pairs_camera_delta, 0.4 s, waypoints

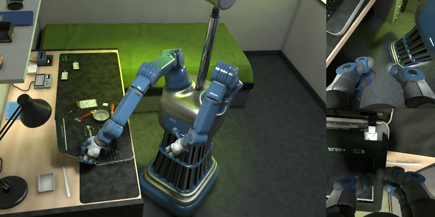R -381 227 1542, -70 62 36, 26 69 -67, 11, tips 0 -18 108, 15 15 111, -15 15 111. L 50 206 1637, -48 34 81, 71 -39 59, 20, tips 0 22 116, 15 -20 117, -15 -20 117. Camera 1324, 9 -74 -67

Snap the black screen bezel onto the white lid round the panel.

R: position x=+5 y=+3 z=+6 rotation rx=-0.5 ry=+0.5 rz=+0.2 grip=-11 thumb thumb_x=+0 thumb_y=+11 thumb_z=-9 index index_x=+1 index_y=-7 index_z=-5 middle middle_x=+0 middle_y=-7 middle_z=-4 | L: position x=+0 y=+0 z=+0 grip=+1 thumb thumb_x=+0 thumb_y=+0 thumb_z=+0 index index_x=+0 index_y=+0 index_z=+0 middle middle_x=+0 middle_y=+0 middle_z=+0
